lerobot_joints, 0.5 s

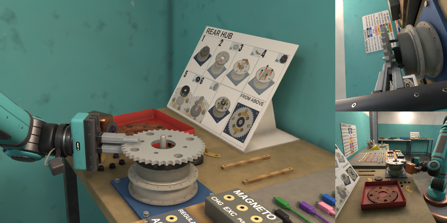R joints -55 -10 138 -91 89 38, 480 206 106, 83 -56 0, -1 0 -100, 7. Base. Camera 180 -513 438, 44 84 -32, 89 -46 0
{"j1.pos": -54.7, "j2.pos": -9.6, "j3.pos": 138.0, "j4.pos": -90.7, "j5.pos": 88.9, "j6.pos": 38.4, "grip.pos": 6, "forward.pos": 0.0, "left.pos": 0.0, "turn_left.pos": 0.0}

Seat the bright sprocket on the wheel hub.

{"j1.pos": -54.8, "j2.pos": -8.7, "j3.pos": 139.0, "j4.pos": -91.8, "j5.pos": 89.9, "j6.pos": 40.2, "grip.pos": 0, "forward.pos": -0.1, "left.pos": -0.1, "turn_left.pos": 0.0}
